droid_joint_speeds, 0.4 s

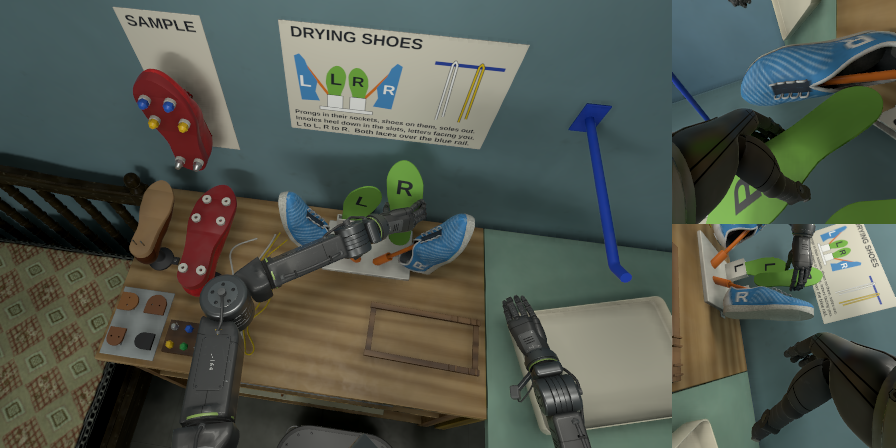R joints -25 54 24 130 47 -39 -20, 469 -369 961, 60 -24 -76, 71 60 37, 81, tips 13 -11 103, 18 88 105, 4 90 105, -11 90 102, -24 88 86. L joints 80 15 -86 72 48 -21 -37, 700 -79 1020, 89 -8 -44, 7 100 -4, 68, tips 13 -1 105, 18 -82 106, 4 -82 105, -10 -84 102, -23 -80 90. Torso joints 709. Base. Camera 141 18 1953, 47 6 -88, 14 -99 1

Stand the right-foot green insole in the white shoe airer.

[0.00, 0.00, 0.00, 0.00, 0.00, 0.00, 0.00, 0.00, 0.000, 0.000, 0.000, 0.000, 0.000, 0.000, 0.000, 0.000, 0.000, 0.000, 0.000, 0.000, 0.000, 0.000, 0.000, -0.27, -0.25, 0.32, -0.45, -0.69, 0.21, -0.03, 0.34, 0.000, 0.000, 0.000, 0.000, 0.000, 0.000, 0.000, 0.000, 0.000, 0.000, 0.000, 0.000, 0.000, 0.000, 0.000, 0.000, 0.000, 0.000, 0.000]
